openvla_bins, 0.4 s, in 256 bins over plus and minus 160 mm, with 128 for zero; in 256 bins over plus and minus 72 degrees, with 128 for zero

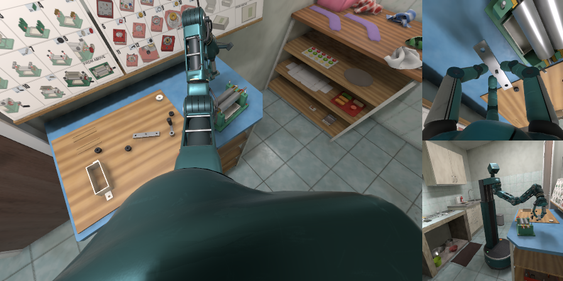R -18 -299 697, 0 48 88, -43 79 -43, 24, tips 0 -18 151, 22 13 154, -15 8 152. Base. Camera 613, 0 -47 -88

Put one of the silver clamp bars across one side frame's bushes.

150 128 115 128 141 152 15 128 128 128 128 128 128 128 128 128 128 128 128
